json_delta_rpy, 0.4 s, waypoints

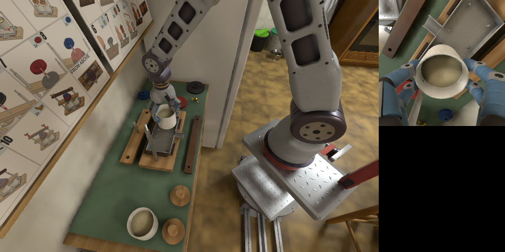R 574 -386 137, 1 0 -100, 100 0 1, 69, tips 19 -43 146, 18 42 146, -18 42 146, -18 -42 146. Base. Camera 742 97 688, -31 -53 -79, -86 51 0

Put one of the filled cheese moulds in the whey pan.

{"arm": {"position": {"x": 2.6, "y": -2.7, "z": -2.4}, "rotation": {"roll": -0.1, "pitch": 0.2, "yaw": -0.3}, "grip": 0.43, "thumb": {"thumb_x": -1.0, "thumb_y": 37.5, "thumb_z": -10.7}, "index": {"index_x": 0.0, "index_y": -54.1, "index_z": -21.0}, "middle": {"middle_x": 0.0, "middle_y": -53.6, "middle_z": -21.9}, "ring": {"ring_x": 0.0, "ring_y": 54.0, "ring_z": -21.9}}, "base": {"forward": -0.2, "left": -0.3, "turn_left": 0.0}}
